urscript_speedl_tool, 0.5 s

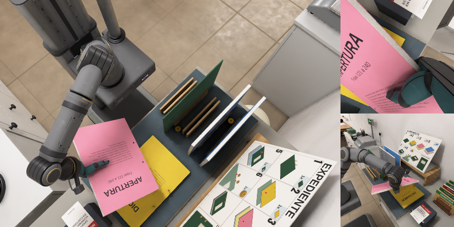R -218 815 78, 77 51 37, -46 86 -24, 7, tips 12 27 104, 21 46 105, 5 47 105. Base. Camera 1833, 0 95 30, 100 0 0

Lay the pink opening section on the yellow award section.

speedl(in_tool([0.004, 0.034, 0.034, 0.34, 0.75, 0.31]), a=5)
rq_move(255)
set_thumb([0.000, 0.000, 0.000])
set_index([0.000, 0.000, 0.000])
set_middle([0.000, 0.000, 0.000])
set_base([0.000, 0.000, 0.000])
